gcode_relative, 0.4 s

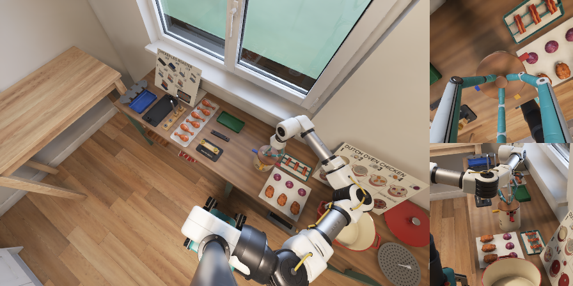R 537 -73 173, -1 0 -100, -93 -38 1, 24, tips 0 -18 198, 16 9 198, -16 10 198. Camera 40 22 1143, 37 21 -90, 48 -88 0

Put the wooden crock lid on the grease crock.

G91 G1 X0.7 Y-0.1 Z-2.0 A0.0 B0.0 C0.0 S18.1
M100 (thumb) 0.0 -25.4 9.1
M100 (index) 33.1 19.7 15.8
M100 (middle) -32.7 19.5 15.6
